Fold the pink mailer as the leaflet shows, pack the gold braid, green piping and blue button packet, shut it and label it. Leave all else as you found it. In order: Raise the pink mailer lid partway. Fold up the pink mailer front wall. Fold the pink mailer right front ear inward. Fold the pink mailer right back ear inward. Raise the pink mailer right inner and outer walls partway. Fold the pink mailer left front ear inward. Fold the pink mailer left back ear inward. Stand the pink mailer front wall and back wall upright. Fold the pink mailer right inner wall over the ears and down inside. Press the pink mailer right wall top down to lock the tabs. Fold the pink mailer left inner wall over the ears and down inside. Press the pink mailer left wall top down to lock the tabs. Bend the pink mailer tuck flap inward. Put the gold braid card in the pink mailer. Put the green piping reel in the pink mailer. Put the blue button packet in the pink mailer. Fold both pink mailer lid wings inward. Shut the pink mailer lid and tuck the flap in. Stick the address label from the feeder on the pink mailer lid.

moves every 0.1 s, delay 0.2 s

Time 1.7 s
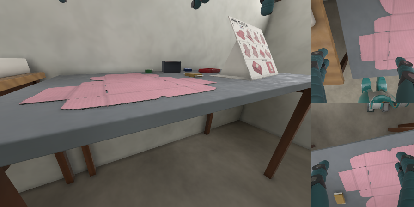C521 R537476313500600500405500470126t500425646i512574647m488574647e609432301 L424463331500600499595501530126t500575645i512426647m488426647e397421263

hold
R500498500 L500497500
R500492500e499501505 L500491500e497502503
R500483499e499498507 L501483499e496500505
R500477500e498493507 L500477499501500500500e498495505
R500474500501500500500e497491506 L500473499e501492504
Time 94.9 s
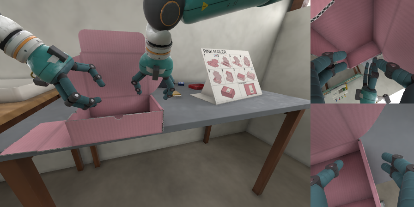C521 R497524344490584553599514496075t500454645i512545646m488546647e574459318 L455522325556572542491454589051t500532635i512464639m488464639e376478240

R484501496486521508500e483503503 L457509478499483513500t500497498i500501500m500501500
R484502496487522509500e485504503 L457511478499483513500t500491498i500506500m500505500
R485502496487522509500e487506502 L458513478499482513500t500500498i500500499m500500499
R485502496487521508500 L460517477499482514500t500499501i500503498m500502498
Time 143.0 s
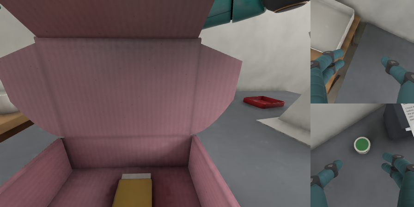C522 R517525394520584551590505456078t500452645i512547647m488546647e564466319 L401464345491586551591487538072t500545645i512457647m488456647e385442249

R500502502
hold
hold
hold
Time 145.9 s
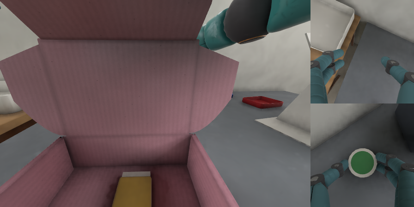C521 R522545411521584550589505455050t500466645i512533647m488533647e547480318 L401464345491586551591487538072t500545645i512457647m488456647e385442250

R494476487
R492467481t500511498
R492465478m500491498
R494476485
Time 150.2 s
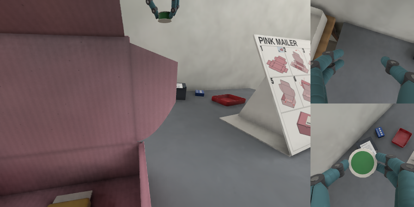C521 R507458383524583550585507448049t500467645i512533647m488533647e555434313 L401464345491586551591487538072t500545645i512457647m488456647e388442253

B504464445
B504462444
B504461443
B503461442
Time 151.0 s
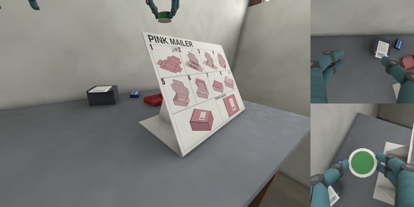C521 R507459383524583550585507448049t500467645i512533647m488533647e552434313 L401464345491586551591487538072t500545645i512457647m488456647e385442250

B503466450
B503469454
B503472458
B503476463
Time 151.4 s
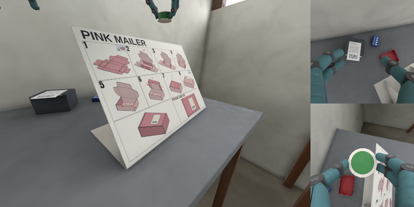C521 R507458383524583550585507448049t500467645i512533647m488533647e555434313 L401464345490586551591487539072t500545645i512457647m488456647e387442252

B503479468
B503482474
B502486479
B501490485
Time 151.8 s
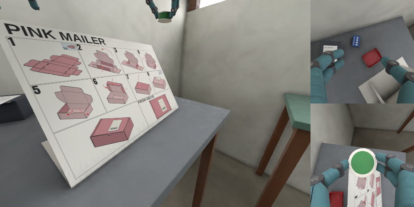C521 R507458383524583550585507448049t500467645i512533647m488533647e552434313 L401464345490586551591487539072t500545645i512457647m488456647e385442250

B501494491
hold
hold
hold
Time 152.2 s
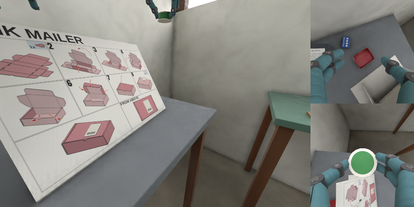C521 R507458383524583550585507448049t500467645i512533647m488533647e551434313 L401464345490586551591487539072t500545645i512457647m488456647e385442250

hold
hold
hold
hold
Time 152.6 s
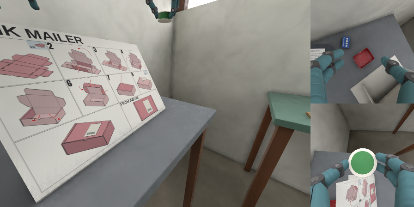C521 R507458383524583550585507448049t500467645i512533647m488533647e552434313 L401464345491586551591487538072t500545645i512457647m488456647e385442250

L492521504500500501500
L484541507
L481551509500500502500
L481549509
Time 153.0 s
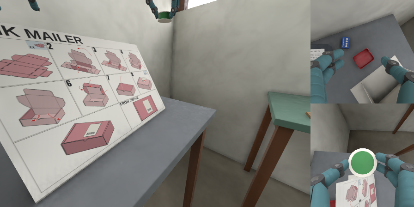C521 R507458383524583550585507448049t500467645i512533647m488533647e552434313 L400467346490585551591488538072t500545645i512457647m488456647e384443249

L482549509501501502500
L481548509
L481549509501500502500
L482549509500500502500
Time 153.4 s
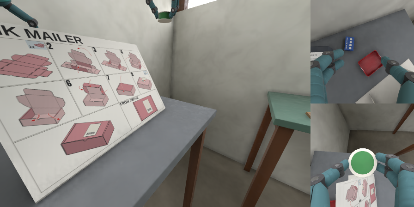C521 R507458383524583550585507448049t500467645i512533647m488533647e552434313 L390491350488585551592490538072t500545645i512457647m488456647e381455248

L482549509500500502500
L482548509501500502500
L482549509501500502500
L482549510501500502500
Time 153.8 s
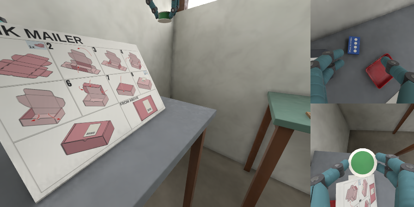C521 R507458383524583550585507448049t500467645i512533647m488533647e552434313 L383510353486585551592492538072t500545645i512457647m488456647e381463249

L485547515
L489543519500500501500
L494527513
hold
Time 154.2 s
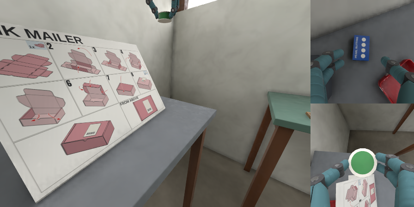C521 R507458383524583550585507448049t500467645i512533647m488533647e552434313 L375533359484584552593494537072t500545645i512457647m488456647e386476256

L499499500
hold
L500502502
L499510508
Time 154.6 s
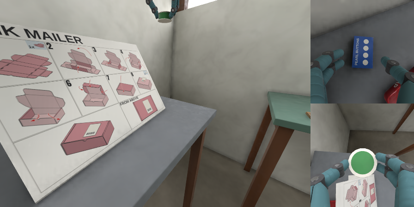C521 R507458383524583550585507448049t500467645i512533647m488533647e552434313 L374538361484584552593495537072t500545645i512457647m488456647e387477257

L498517514500501500500t500499501
L498517513t500496500i500503500m500503500
L498512509
L498507505t500495500i500505500m500505500
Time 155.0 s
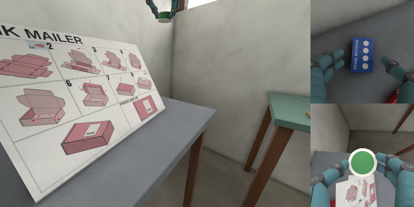C521 R507458383524583550585507448049t500467645i512533647m488533647e552434313 L373543365484584552593495537072t500545645i512457647m488456647e393481263

L499504502t500495500i500505500m500505500
L500502501t500495500i500505500m500505500
Lt500495500i500505500m500505500
Lt500495500i500505500m500505500
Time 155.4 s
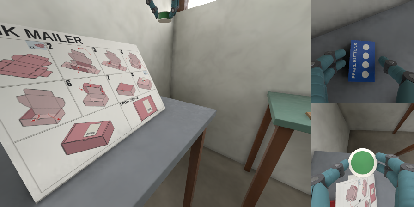C521 R507458383524583550585507448049t500467645i512533647m488533647e552434313 L372545367484584552593495537063t500540645i512461647m488460647e395483264

Lt500495500i500505500m500505500
Lt500495500i500505500m500505500
Lt500495500i500505500m500505500
Lt500495500i500505500m500505500
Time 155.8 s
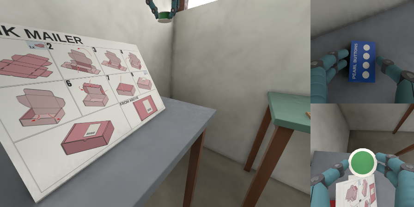C521 R507458383524583550585507448049t500467645i512533647m488533647e552434313 L372545367484584552593495537052t500534645i512467647m488463647e396483265

Lt500501500i500501500m500505500
Lm500505500
Lm500505500
Ri500491498 L501498500m500505500
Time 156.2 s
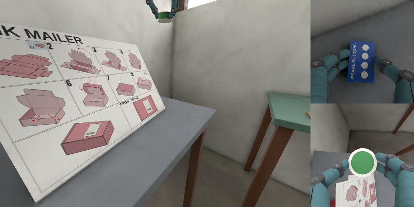C521 R507458383524583550585507448049t500467645i512533647m488533647e552434313 L372545367484584552593495537048t500533646i512468647m488467647e396483265

L501493499t500496499i500503499m500501499
L502483493t500491499i500506499m500503499
L504474485t500487497i500509498m500506498
L506465479500499500500m500509499
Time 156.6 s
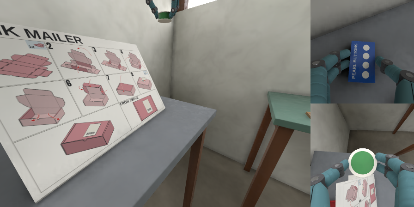C521 R507458383524583550585507448049t500467645i512533647m488533646e552434313 L373543367484584552593495537047t500533645i512470647m488468647e395482264

L508459478501497499500t500490498i500507499m500512498e475471476
L509455480501491499500
L511454482501486499500i500508498
L512457483502482498500i500507498
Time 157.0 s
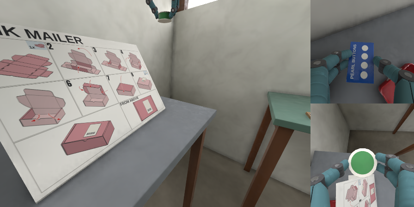C521 R507458383524583550585507448049t500467645i512533647m488533646e552434313 L376525357481583552590494543042t500530645i512473646m488468647e383469253

L511460484502479498500
L510465484502477498500
L509469483503477498500
L509473483503477498500
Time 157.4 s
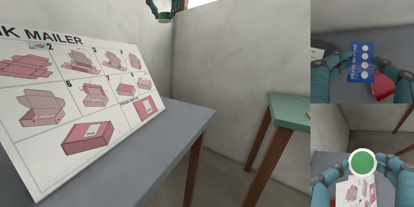C521 R507459383524583550585507448049t500467645i512533647m488533646e552434313 L380510351469582548576491564042t500530645i512473646m488468647e381462250

L509474483502477498500
L509474483502477498500
L508475483503477498500
L508475483503477498500
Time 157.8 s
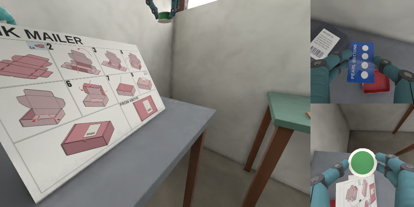C521 R507459383524583550585507448049t500467645i512533647m488533646e552434313 L384498343456581539550486585042t500530645i512473646m488468647e382456251

L508475483502477499500
L508475484502477499500
L508477485502478498500e511485508
L505485490501486499500e508487505
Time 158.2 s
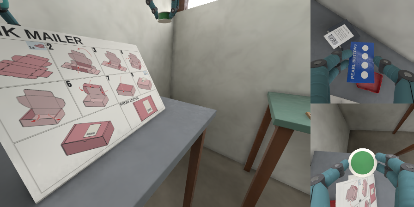C521 R507459383524583550585507448049t500467645i512533647m488533646e552434313 L387487335446580526518481597042t500530645i512473646m488468647e385452254

Le503494501
hold
hold
hold
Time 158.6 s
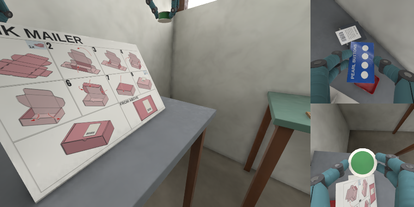C521 R507458383524583550585507448049t500467645i512533647m488533646e552434313 L389481332444581518502479598042t500530645i512473646m488468647e388447256

B497502502
B493506507
B488510512
B482515517
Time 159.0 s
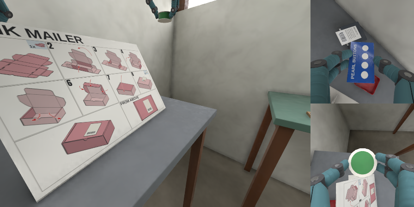C521 R507459383524583550585507448049t500467645i512533647m488533646e552434313 L389481332443581518502480598042t500530645i512473646m488468647e389447256

B477519521
B472522525
B468525529
B465528533
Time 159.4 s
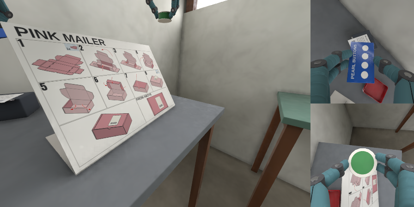C521 R507458383524583550585507448049t500467645i512533647m488533646e553434315 L389481332443581518502480598042t500530645i512473646m488468647e390447259

B462530536
B459532538
B456534540
B454535542
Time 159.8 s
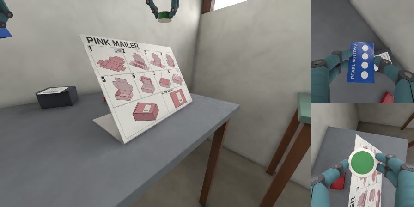C521 R507459383524583550585507448049t500467645i512533647m488533646e552434313 L389481332444581518502480598042t500530645i512473646m488468647e389447256

B453536543
B453536543
B453536543
B453536543
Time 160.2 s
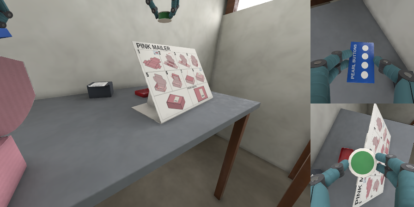C521 R507458383524583550585507448049t500467645i512533647m488533646e555434316 L389481332444581518502479598042t500530645i512473646m488468647e391447261

B455535542
B457533539
B460531537
B463529534
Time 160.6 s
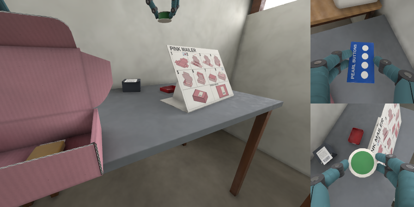C521 R507458383524583550585507448049t500467645i512533647m488533646e552434314 L389481332444581518502479598042t500530645i512473646m488468647e389447256

B466527531
B470524528
B475520524
B480516519
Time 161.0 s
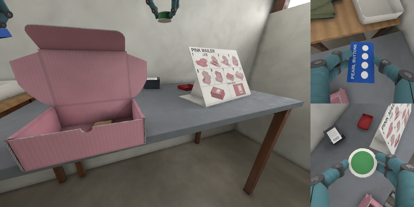C521 R507458383524583550585507448049t500467645i512533647m488533646e554434315 L389481332444581518502479598042t500530645i512473646m488468647e390447259

B484512514
B489509510
B495505505
hold
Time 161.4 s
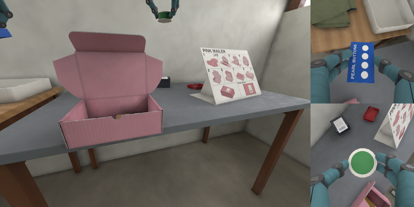C521 R507458383524583550585507448049t500467645i512533647m488533646e552434314 L389481332444581518502479598042t500530645i512473646m488468647e388447256

hold
hold
hold
hold
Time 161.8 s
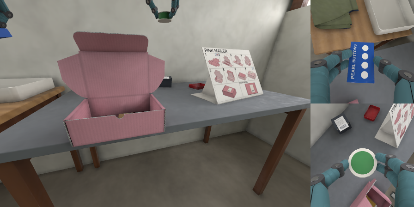C521 R507459383524583550585507448049t500467645i512533647m488533646e552434313 L389481332444581518502480598042t500530645i512473646m488468647e388447256

hold
hold
hold
hold
R506516487500502502500
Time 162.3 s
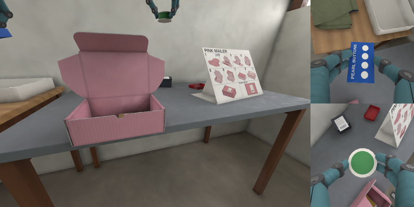C521 R507458383524583550585507448049t500467645i512533647m488533646e552434313 L389481332444581518502480598042t500530645i512473646m488468647e388447256

R511532474500505504500
R514538468500507505500e540509502
R511537466499508506500e533507500
R507536463499509506500e526503498
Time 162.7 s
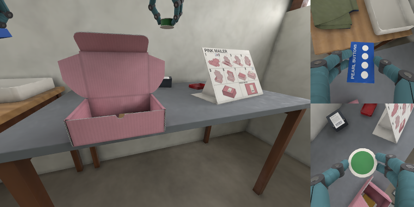C521 R510467376523584550582511444049t500467645i512533647m488533646e560437315 L389481332444581518502480598042t500530645i512473646m488468647e388447256

R505537462499510505500e520503498
R503530461500511505500e515502498
R503533460499512504500e507507501
R503533461500514503500e502501499
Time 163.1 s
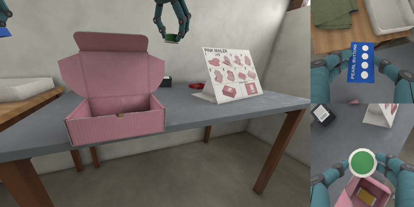C521 R514484357523586546571518432049t500467645i512533647m488533646e573439314 L389481332444581518502479598042t500530645i512473646m488468647e388447256

R501532462501515502500e497498500
R495533465501516501500e483497502
R488537470502517500500e470502506
R478539480502517499500e457502506
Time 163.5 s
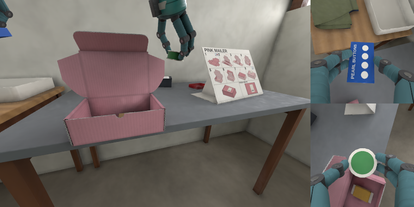C521 R515496343528586542557520420049t500467645i512533647m488533646e573439315 L389481332444581518502480598042t500530645i512473646m488468647e388447256

R470539490502515498500e447510505
R463532500503512498500
R460532504503509498500
R462534507501507497500
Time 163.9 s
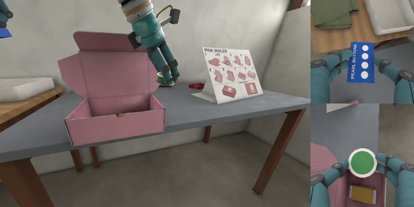C521 R505512335540584537537522410049t500467645i512533647m488533646e556441316 L389481332444581518502480598042t500530645i512473646m488468647e389447256

R467536508499505497500
R479542505496503498500
R491545503494501498500
R499536502493500499500
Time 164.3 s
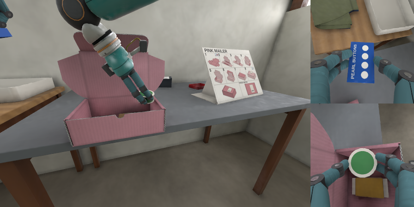C521 R489530337548582532529519406049t500467645i512533647m488533646e532457315 L389481332444581518502480598042t500530645i512473646m488468647e389447256

R500523501494500499500
R500513500496499499500
R500509499
R500504500
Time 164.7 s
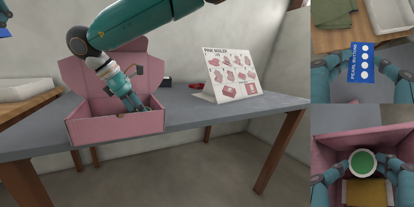C521 R489542338550583524529510405049t500467645i512533647m488533646e528465314 L389481332444581518502480598042t500530645i512473646m488468647e389447256

R500502500t500509498i500493498m500494499
Rt500503500i500498500m500498500
R500500500t500499500i500501500m500501500
Rt500498500i500502500m500502500
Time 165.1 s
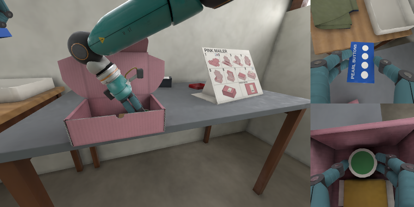C521 R489543338550583524529510405050t500466645i512533646m488533647e528466314 L389481332444581518502480598042t500530645i512473646m488468647e388447256

Rt500497500i500503500m500503500
Rt500496500i500504500m500504500
Rt500494500i500505500m500505500
hold
